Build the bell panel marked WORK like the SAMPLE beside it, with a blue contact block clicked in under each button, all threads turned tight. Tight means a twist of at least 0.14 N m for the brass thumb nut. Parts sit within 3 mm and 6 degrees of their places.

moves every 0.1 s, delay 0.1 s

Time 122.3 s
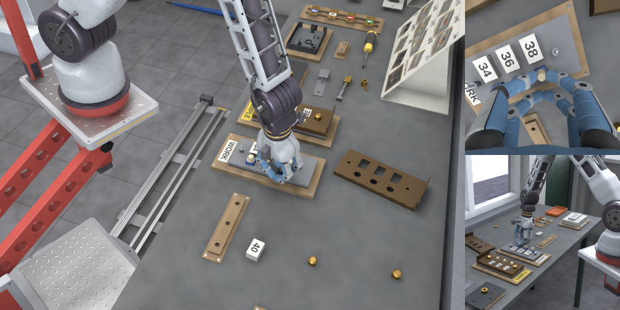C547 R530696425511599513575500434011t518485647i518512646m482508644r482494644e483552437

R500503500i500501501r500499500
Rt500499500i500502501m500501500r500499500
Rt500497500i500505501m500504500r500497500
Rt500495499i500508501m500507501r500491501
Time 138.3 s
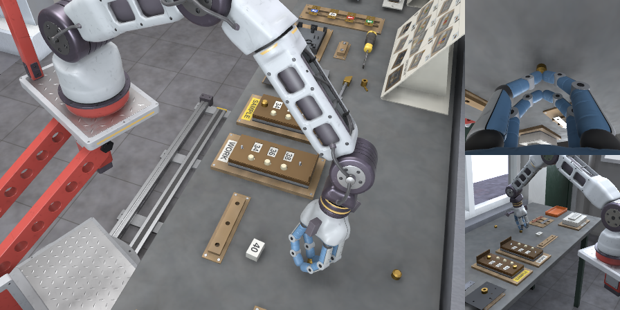C547 R541698367479597484562500422000t518493646i518507645m482507645r482493645e494578417

hold
hold
R500500500t501497500i500501500m500502500r500498500
R500499500t501493500i500505500m500505500r500495500
Rt500489500i500508500m500508500r500492500
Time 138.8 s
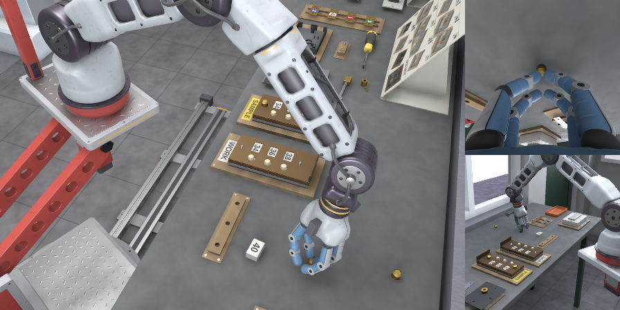C547 R541698367479597484562500422005t519489647i518510647m482510647r482490647e494578417

Rt500489500i500511500m500510500r500490500
Ri500509500m500509500r500490500
Ri500506500
hold
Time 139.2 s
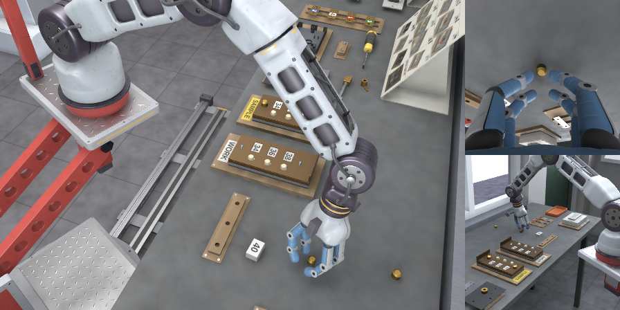C547 R541698367479597484562500422027t519478647i518521647m482521647r482479647e494578417

Rr500499500
R500496500
R500492500
R500489500
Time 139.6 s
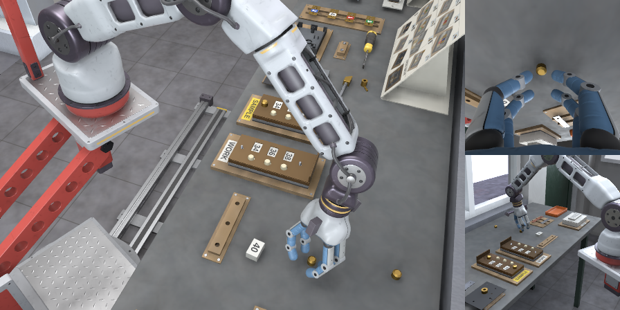C547 R541697367479597484562500422030t519477647i518523647m482523647r482477647e494577417

R500489500
R500494500
R500501500
R500503500
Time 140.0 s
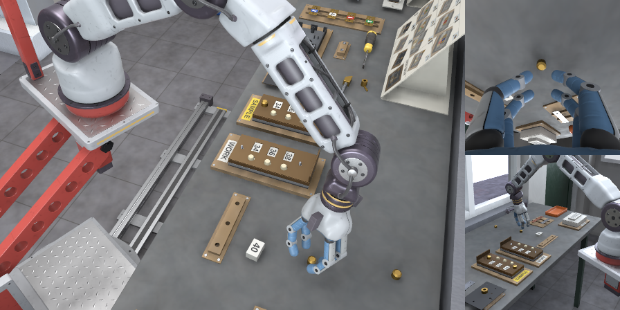C547 R541694367479597484562500422030t519477647i518523647m482523647r482477647e493575418

R500500500
hold
hold
hold
R500503500500500499500
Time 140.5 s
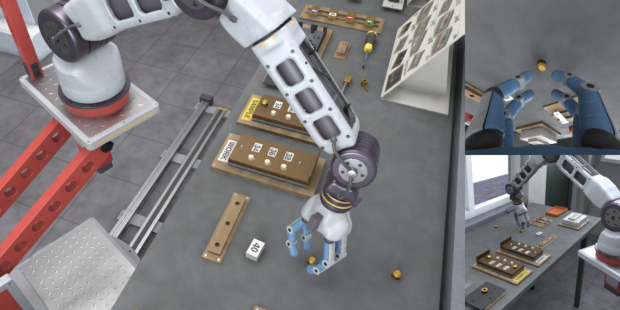C547 R541694367479597484562500422030t519477647i518523647m482523647r482477647e493575418

R499506501
R499509501
R499509501
R500507500
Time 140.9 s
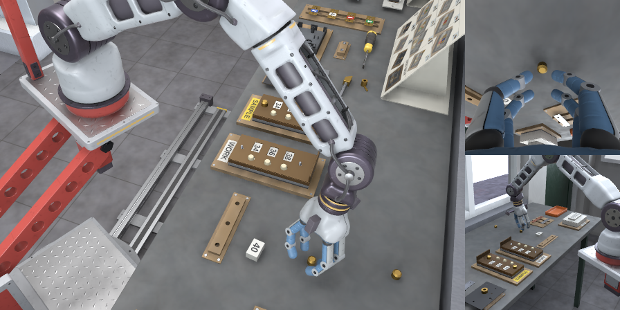C547 R541697367480597484562500422030t519477647i518523647m482523647r482477647e493576417

R500503500
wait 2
Rt500504500i500497500m500496500r500504500
Rt500505500i500495500m500495500r500505500
Rt500505500i500495500m500495500r500505500
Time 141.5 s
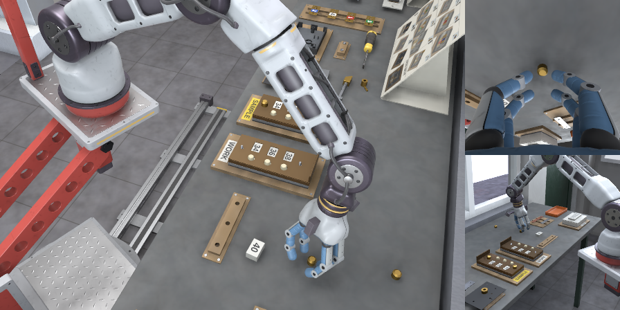C547 R541698367480597484562500422026t519479647i518521647m482521647r482479647e494577417

Rt500505500i500495500m500495500r500506500
Rt500505500i500495500m500495500r500505500
Rt500505500i500495500m500495500r500506500
Rt500505500i500495500m500495500r500506500
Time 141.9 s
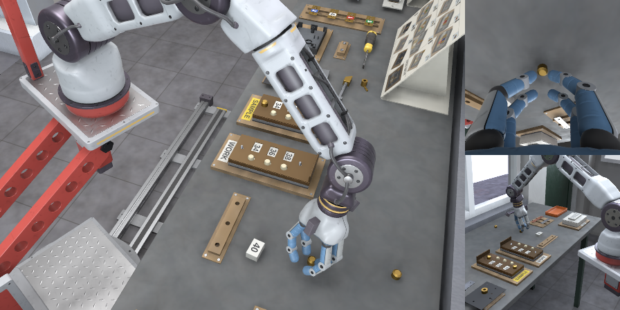C547 R541698367480597484562500422014t519486647i518515647m482515647r482485647e494577417

Rt500501499i500498499m500498499r500502499
Rt500505498i500493497m500493497r500507497
R500501500t500501500i500499500m500499500r500501500
Rt500501500i500498500m500498500r500502500
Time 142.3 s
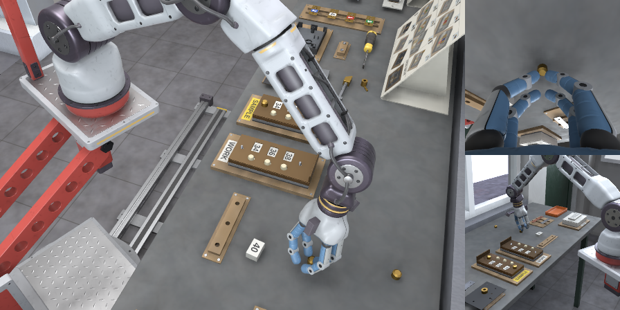C547 R541698367480597484562500422004t519490645i518510645m482510645r482491645e494577417

Rt500504499i500494498m500493498r500507498
Rt500504498m500494497r500507497
R500501500t500504498i500493497m500494497r500507497
Rt500498502i500503502m500503502r500496502
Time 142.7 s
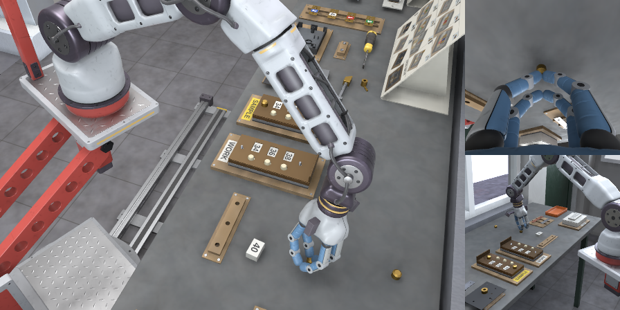C547 R541698367480597484562500422001t519491646i518508646m482509646r482492646e494577417

Rt500497501r500498501
Rt500501500i500497500m500497499r500504499
Rt500504498i500494497m500493497r500508497
Rt500499501i500501501m500501501r500497501
R500500500t500498501i500502501
Rt500498502i500503502
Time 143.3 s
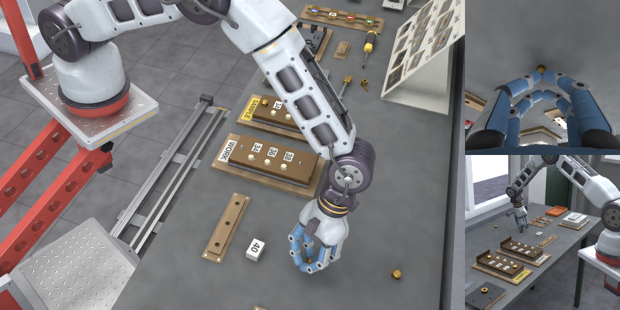C547 R541698367480597484562500422001t519491646i518509646m482509647r482492646e494577417

Rm500501500
Rt499498501i500501500
hold
hold
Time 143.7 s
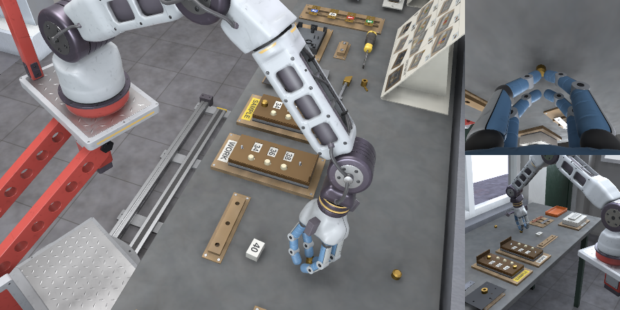C547 R541698367480597484562500422004t518490647i518510647m482510647r482490647e494577417

hold
R500499500t500497500i500502500m500502500r500498500
R500498500t501493500i500505500m500506500r500495500
R500498500t501490500i500508500m500509500r500492500
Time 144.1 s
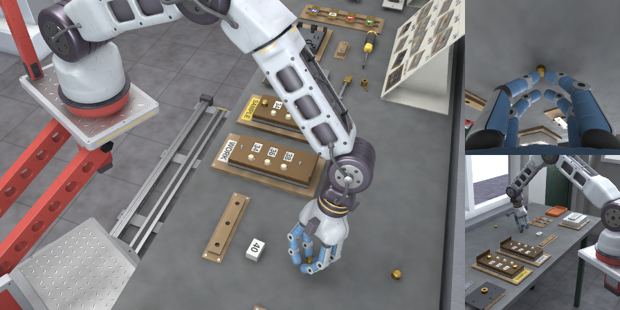C547 R541698367480597484562500422009t518487647i518512647m482511647r482488647e494577417

R500498500t500490500i500510500m500511500r500489500
R500498500i500509500m500509500r500491500
R500498500
hold
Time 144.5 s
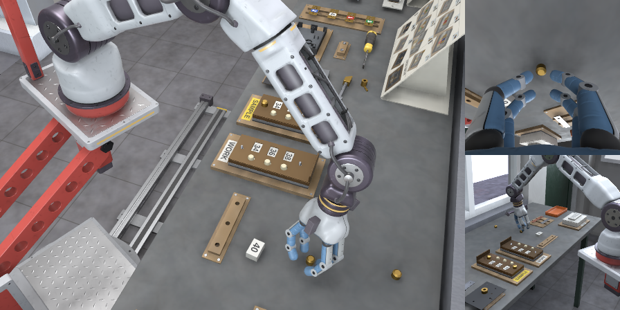C547 R541697367480597484562500422029t518477647i518522647m482522647r482478647e493576417

hold
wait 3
R499503500
R499506500
R498509500
